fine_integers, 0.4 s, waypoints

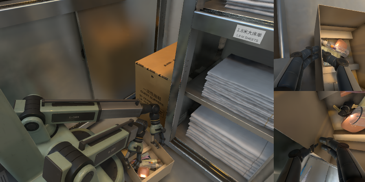R 325 -169 163, -62 -29 -73, 74 -51 -43, 3, tips 0 -11 146, 12 7 145, -12 11 146. L 543 -190 157, -29 -49 -82, -95 24 19, 0, tips 0 7 145, 12 -7 146, -12 -7 146. Camera -1 -551 1133, 54 55 -64, 71 -70 0
32549,-16879,16266,-24138,-15006,11214,317,0,-1094,14565,1152,728,14485,-1152,1140,14639,54272,-19006,15661,16268,-19806,2760,0,0,683,14508,1151,-732,14643,-1151,-746,14600

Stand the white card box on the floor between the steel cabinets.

32525,-17001,13988,-23908,-14284,11530,0,0,2270,12341,1152,-573,13985,-1151,-965,13842,54360,-18815,13839,16270,-19759,2718,0,0,-1904,12896,1151,1397,13487,-1151,1256,13489
